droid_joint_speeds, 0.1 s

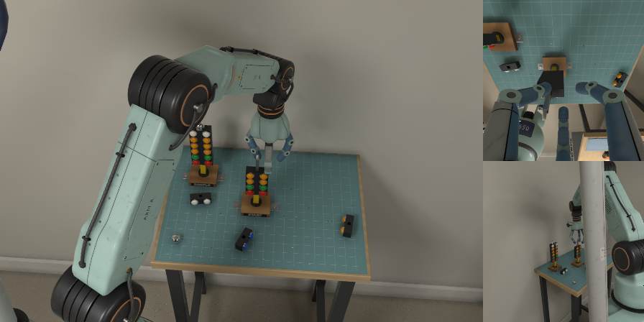R joints 10 27 90 -2 60 92, 498 -101 176, -8 -5 -100, -17 -98 6, 45, tips 0 -30 146, 26 15 147, -27 16 146. Torso joints 280. Base. Camera -310 -398 1149, 60 27 -75, 42 -91 0

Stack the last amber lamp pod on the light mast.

[0.42, 0.27, -0.29, 0.15, -0.09, -0.89, 0.68, 0.000, 0.000, 0.000, 0.000, 0.000, 0.000, 0.000, 0.000, 0.000, 0.000, 0.000, 0.000, 0.00]
